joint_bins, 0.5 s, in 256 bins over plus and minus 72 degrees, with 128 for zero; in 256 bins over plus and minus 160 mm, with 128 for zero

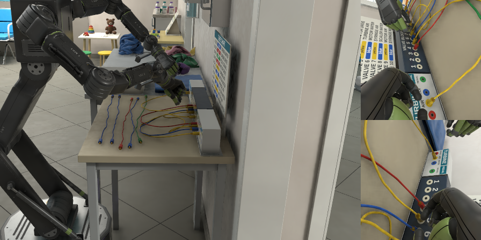R joints 50 24 -66 88 37 -45 -28, 576 -19 68, 56 -13 -82, 22 98 0, 7, tips 17 32 107, 18 63 108, 6 43 74, -10 40 66, -21 39 59. L joints 102 56 -138 94 -20 6 61, 558 283 100, 57 12 -81, -21 98 0, 6, tips 17 -32 106, 18 -62 108, 6 -44 74, -10 -40 66, -21 -39 60. Torso joints 465. Base. Camera 467 -1667 597, 6 94 -34, 100 -5 3

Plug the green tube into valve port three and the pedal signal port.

111 141 140 156 95 101 168 17 128 128 128 128 127 128 128 128 128 128 128 128 128 128 128 133 131 119 156 168 77 113 16 128 128 128 128 128 128 128 128 128 128 128 128 128 128 128 128 128 128 128
